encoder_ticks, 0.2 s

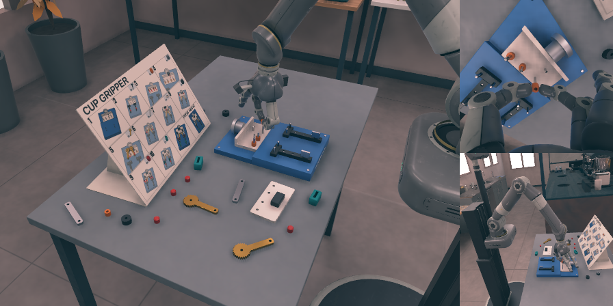R joints 11 37 -7 109 -3 37 15, 565 -157 73, 4 -3 -100, 70 -72 5, 11, tips 0 -20 157, 30 111 167, 0 15 160, -30 111 168. Torso joints 830. Base. Camera 228 822 750, 33 -72 -61, -91 -42 0
2168,2468,1964,3288,2010,2469,2217,11,0,-20,157,30,111,167,0,15,160,-30,111,168,830,0,0,2048

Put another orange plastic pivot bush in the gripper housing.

2168,2470,1963,3291,2010,2464,2218,7,0,-18,157,30,111,167,0,13,159,-30,111,168,830,0,0,2048
